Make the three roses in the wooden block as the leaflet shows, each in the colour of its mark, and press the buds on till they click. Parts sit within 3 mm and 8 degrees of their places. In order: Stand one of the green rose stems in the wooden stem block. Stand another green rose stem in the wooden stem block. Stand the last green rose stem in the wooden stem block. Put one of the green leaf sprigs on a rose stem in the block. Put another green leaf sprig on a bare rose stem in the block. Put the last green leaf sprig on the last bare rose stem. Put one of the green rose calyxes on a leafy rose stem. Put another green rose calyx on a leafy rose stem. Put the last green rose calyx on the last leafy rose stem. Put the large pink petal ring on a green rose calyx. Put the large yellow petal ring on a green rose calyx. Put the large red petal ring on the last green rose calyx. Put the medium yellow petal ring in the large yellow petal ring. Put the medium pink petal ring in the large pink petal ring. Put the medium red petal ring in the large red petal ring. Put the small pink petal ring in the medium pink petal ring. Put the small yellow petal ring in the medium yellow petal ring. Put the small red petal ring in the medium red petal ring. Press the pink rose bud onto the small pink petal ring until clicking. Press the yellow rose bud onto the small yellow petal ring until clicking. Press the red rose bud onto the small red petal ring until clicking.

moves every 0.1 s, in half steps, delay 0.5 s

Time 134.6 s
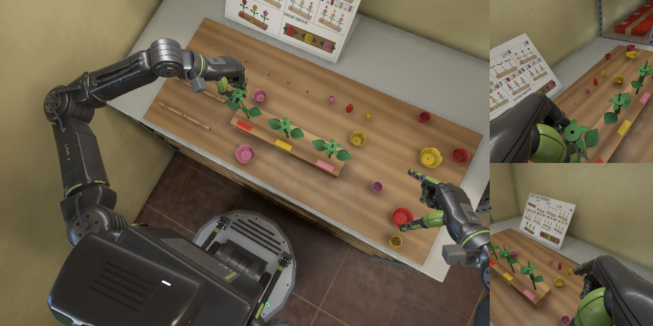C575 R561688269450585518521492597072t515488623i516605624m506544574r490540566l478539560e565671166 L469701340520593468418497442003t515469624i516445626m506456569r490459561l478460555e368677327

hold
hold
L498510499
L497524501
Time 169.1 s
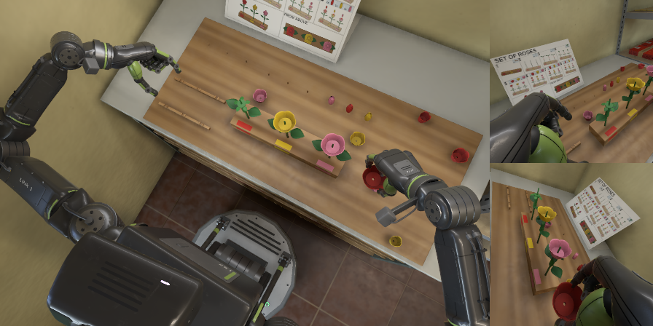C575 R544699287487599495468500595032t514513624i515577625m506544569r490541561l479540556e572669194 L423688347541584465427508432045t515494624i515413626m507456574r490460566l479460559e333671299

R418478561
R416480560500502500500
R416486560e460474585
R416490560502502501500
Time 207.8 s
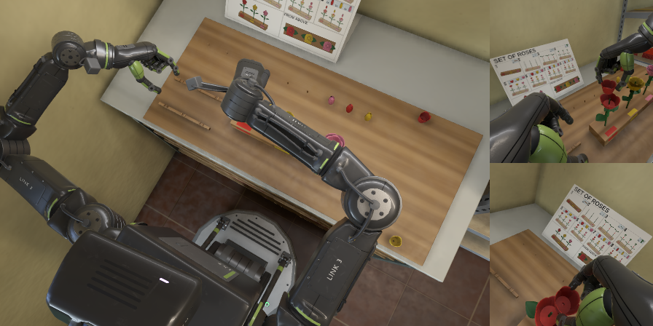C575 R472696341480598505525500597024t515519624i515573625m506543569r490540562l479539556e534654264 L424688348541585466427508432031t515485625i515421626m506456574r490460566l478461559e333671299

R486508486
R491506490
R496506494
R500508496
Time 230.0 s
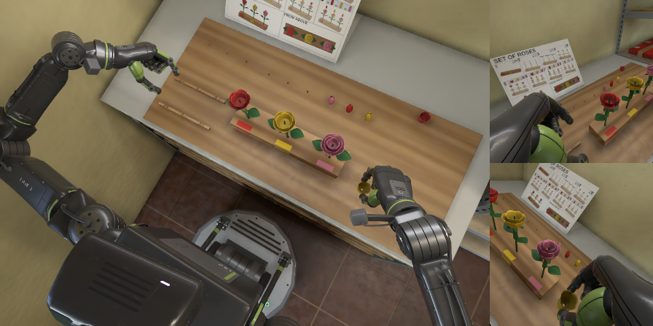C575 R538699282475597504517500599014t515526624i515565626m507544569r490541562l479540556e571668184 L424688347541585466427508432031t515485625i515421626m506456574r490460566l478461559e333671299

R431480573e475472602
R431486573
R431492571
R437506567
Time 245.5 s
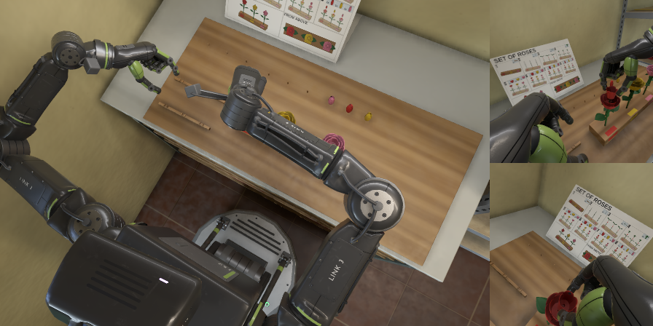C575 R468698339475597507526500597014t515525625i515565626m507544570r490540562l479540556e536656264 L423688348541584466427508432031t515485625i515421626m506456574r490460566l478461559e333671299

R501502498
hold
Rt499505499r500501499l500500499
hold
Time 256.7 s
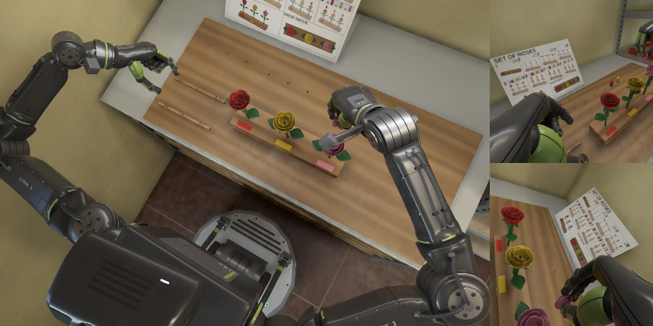C575 R528689311494600499473499596007t514535624i524557626m506557625r489543556l478542551e568662222 L423688348541584465427508432031t515485625i515421626m506456574r490460566l478461559e333671299

R501498498
hold
hold
hold
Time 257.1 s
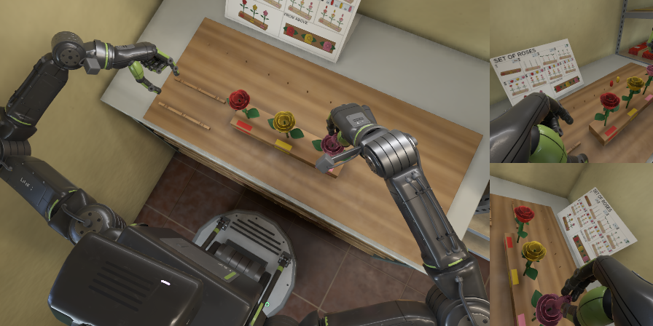C575 R527692306494600498474500596007t514535624i524557626m506557625r489543556l478542551e569663218 L424688348541584465427508432031t515485625i515421626m506456574r490460566l478461559e333672299

hold
R499504493503500497500
R496510490505500493500
R497512492505500493500
R500510496
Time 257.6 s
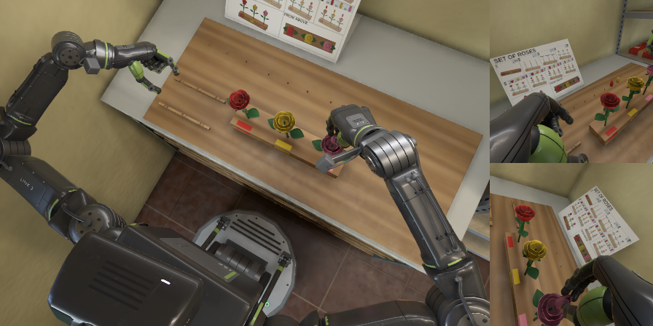C575 R527692306493600498474500596007t514535624i524557626m506557625r489543556l478542551e569663218 L423688348541584466427508432031t515485625i515421626m506456574r490460566l478461559e333672299

R502510496
R501508498
R501508498
R501508498
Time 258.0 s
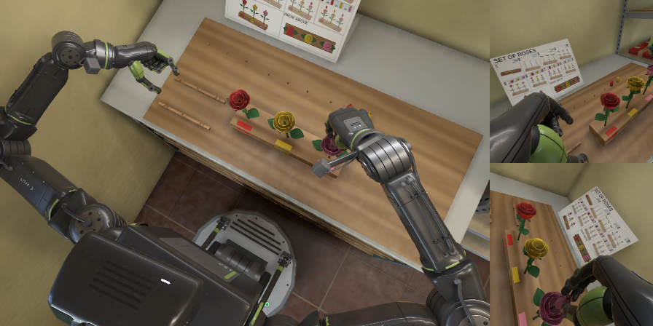C575 R526694305497600500474499596007t514535624i524557626m506557625r489543556l478542551e570664217 L423688348541584466427508432031t515485625i515421626m506456574r490460566l478461559e333672299

R502510496
R502508496
R499504497
R499500497
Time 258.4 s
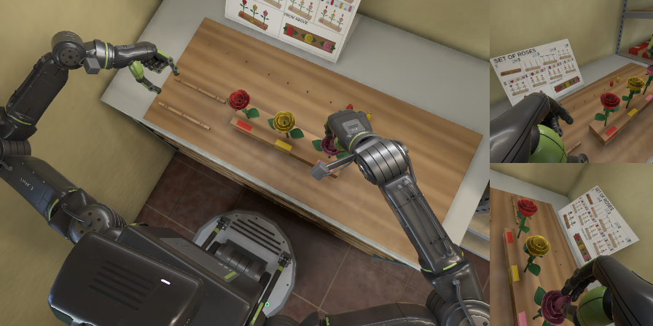C575 R527697306497600501474499596007t514535624i524557626m506557625r489543556l478542551e570665216 L424688348541584465427508432031t515485625i515421626m506456574r490460566l478461559e333672299

hold
hold
R503500497
R507502499t502510497i498491497
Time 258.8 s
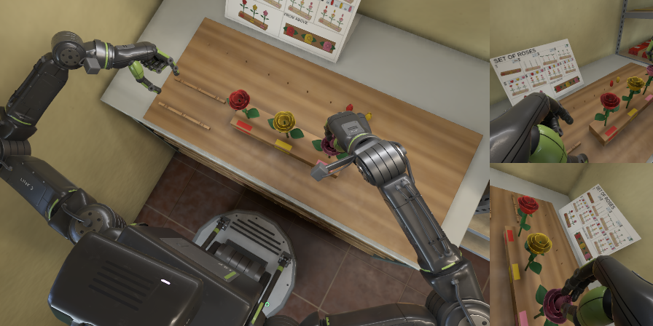C575 R527699305497600501474499596007t514535624i524557626m506557625r489543556l478542551e570666216 L424688348541584466427508432031t515485625i515421626m506456574r490460566l478461559e333672299

R507504499
R505504498
R504506500
R504506500501500498500
R503506499i498492497
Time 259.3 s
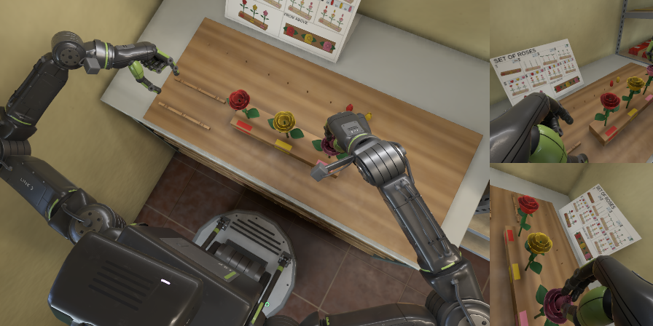C575 R527699306497600501473499596007t514535624i524557626m506557625r489543556l478542551e570666216 L423688348541584466427508432031t515485625i515421626m506456574r490460566l478461559e333672299

R502508496m500497498
R502512496
R502516496
R502520496t503512497i498491497m500496499
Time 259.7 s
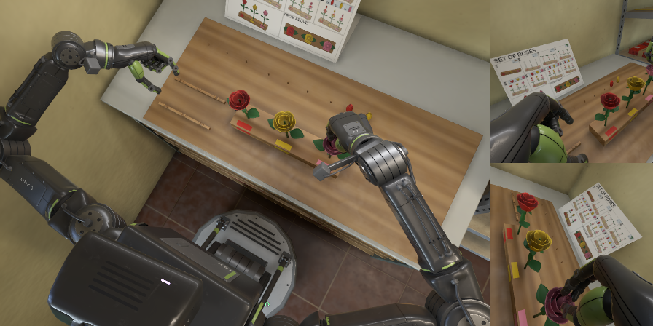C575 R528701306497600501474498596007t514535624i524557626m506557625r489543556l478542551e570667216 L423688348541584466427508432031t515485625i515421626m506456574r490460566l478461559e333672299

R502524496t503514496
R502526496i498490496m500495498
R504530495t502515495i499492497
hold
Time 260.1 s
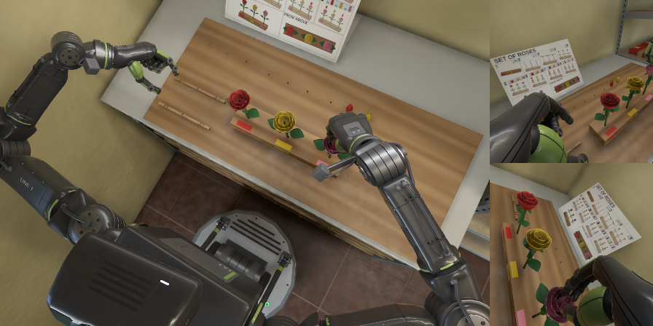C575 R528701306498600502473498596007t514535624i524557626m506557624r489543556l478542551e570667216 L423688347541584466427508432031t515485625i515421626m506456574r490460566l478461559e333672299

hold
Rt503515495i498491497m500493497
Rt503517495i497490497m500492497
hold
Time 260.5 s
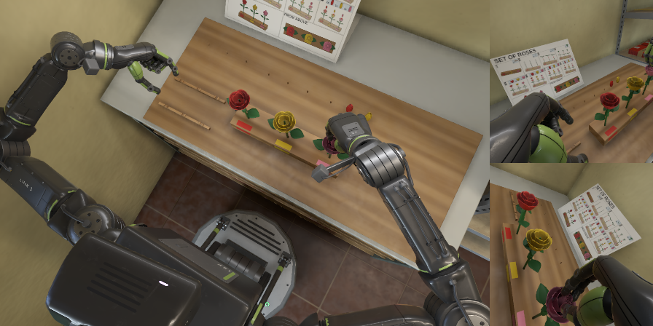C575 R528702306498600503473496596007t514535624i524557625m506558625r489543556l478542551e570668215 L423688347541584466427508432031t515485625i515421626m506456574r490460566l478461559e333672299

hold
Rt503516495
Rt503511496i498492497m499494497
R504522495m499494498
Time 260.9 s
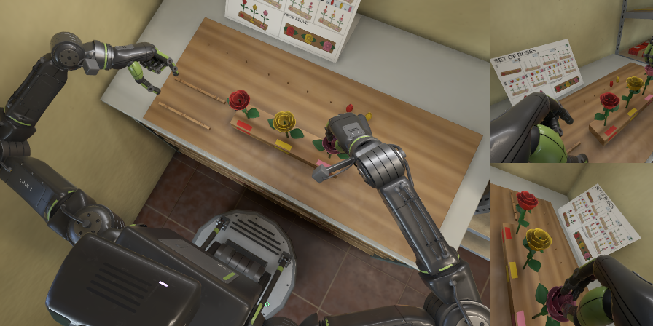C575 R528702306498600503473496596007t514536624i525557626m506559625r489543556l478542551e570668215 L423688347541584466427508432031t515485625i515421626m506456574r490460566l478461559e333672299

R504516495t503510497
R503508497t503514495i498491497m500493497
R503502497t504517494i497490496m500492496
R505500498
R507498499t502513496i498492498m500494498
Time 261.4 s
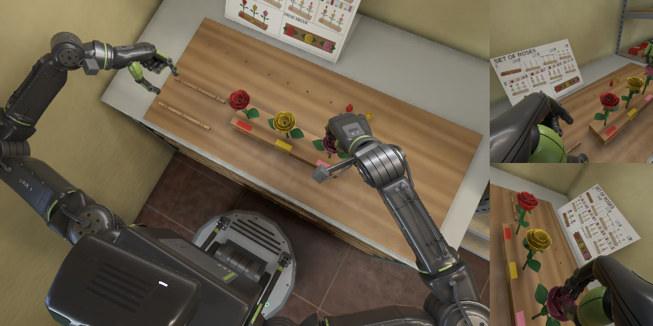C575 R528702306498600503473496596007t513536624i524558626m506559625r489543556l478542551e570668215 L423688347541584466427508432031t515485625i515421626m506456574r490460566l478461559e333672299

R505498498t501504499i500497499m500498499
Rt500499500i501501500m500501500
Rt500497500i500503500m500504500
Rt500495500i500505500m500506500
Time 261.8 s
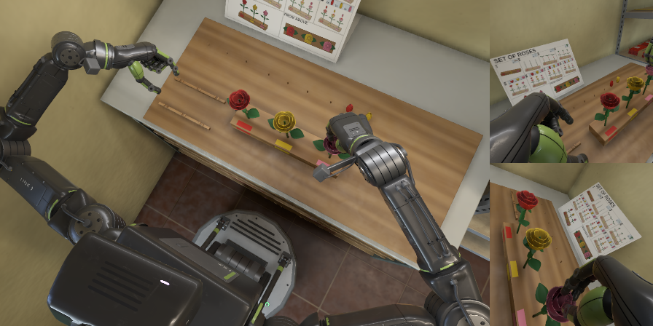C575 R528701306498600501473498596007t513536624i524557625m506558625r489543556l478542551e570668215 L423688348541584466427508432031t515485625i515421626m506456574r490460566l478461559e333672299

Rt501492500i500509500m500508500r500499504l501498504
Rt502494500i499507499m500505500l500499503
Rr500498507l501498506
Ri499501500r500500504
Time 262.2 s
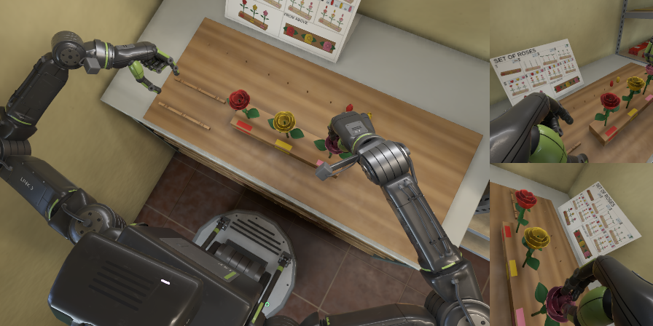C575 R529701306498600501473498596009t513534624i525558626m506559625r489543556l478542551e570668215 L424688348541584465427508432031t515485625i515421626m506456574r490460566l478461559e333672299

Rr500500504l500500503
Ri500499500r500500502l500500502
Ri500499500r500500502
Rl501499502
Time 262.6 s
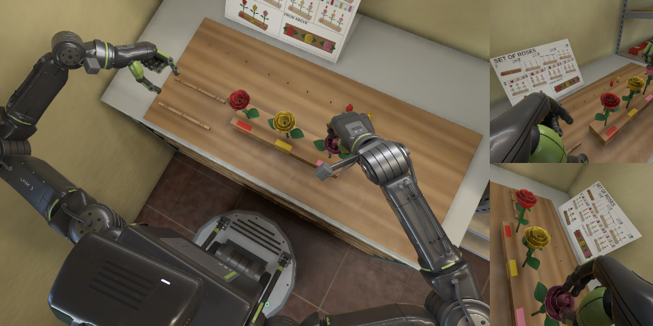C575 R529701306498600501473499596025t515527624i524567625m506566625r490541560l478540554e570668215 L424688348541584466427508432031t515485625i515421626m506456574r490460566l478461559e333672299

R501496498t500497500i500503500m501503500r500500502l501500501
R501482498l501500501
R503468499r500499501
R512464507499498502500m500501500
R522472520e496488516
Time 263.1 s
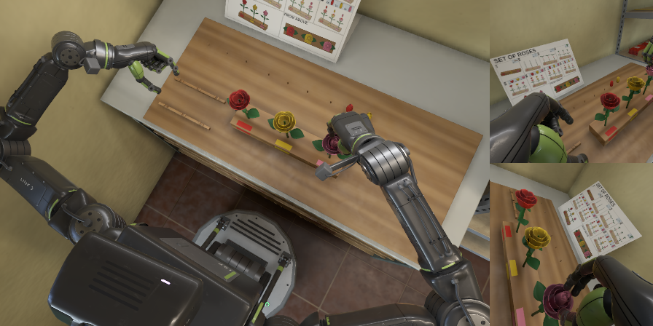C575 R529701306498600501473499596025t515527624i524566625m506566625r490541565l478539559e570668215 L423688348541584466427508432031t515485625i515421626m506456574r490460566l478461559e333672299

R537500535499498502500e494500524
R550530547499496502500e494512526
R555552551499496502500
R557562550500496500500
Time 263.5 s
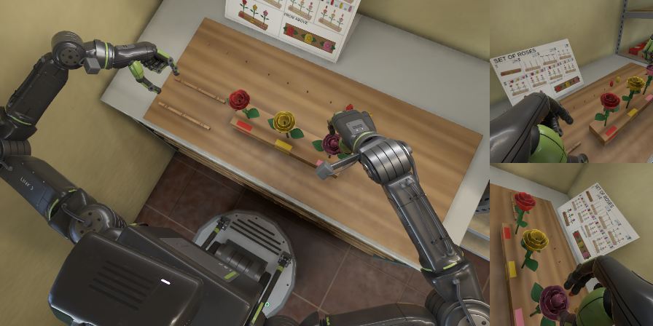C575 R530697307498600501473498596030t515524624i524569625m507569625r490541566l479539559e570666217 L423688348541584466427508432031t515485625i515421626m506456574r490460566l478461559e333672299

R553566548500496500500
R552570548499496502500
R548574546501496503500
R547576543502496501500
